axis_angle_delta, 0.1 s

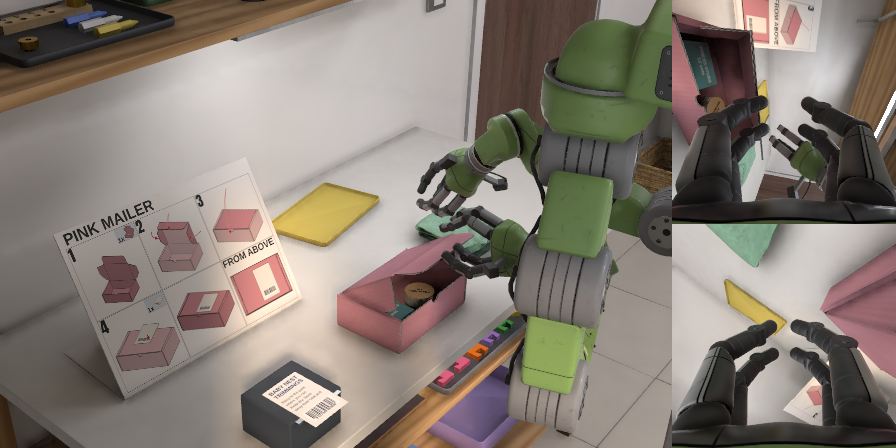R 540 -155 178, 67 -3 -74, -48 74 -47, 14, tips 19 -15 147, 18 15 147, -18 15 146, -18 -15 146. L 388 -2 209, 99 0 -17, 17 0 99, 36, tips 18 26 146, 18 -26 147, -18 -26 147, -18 26 147. Base. Camera -324 1179 993, 56 -67 -48, -77 -64 0

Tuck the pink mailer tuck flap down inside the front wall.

right position: 3.7 4.3 -0.3; rotation: -0.27 0.70 0.67 16.1; gripper: 1.4; index: 0.0 0.0 0.0; middle: 0.0 0.0 0.0; ring: 0.0 0.0 0.0
left position: 0.1 0.0 0.0; rotation: -0.25 -0.79 -0.56 0.1; gripper: 3.7; thumb: 0.0 0.0 0.0; index: 0.0 -0.1 0.0; middle: 0.0 -0.2 0.1; ring: 0.0 0.0 0.0
base: 0.0 0.0 0.0
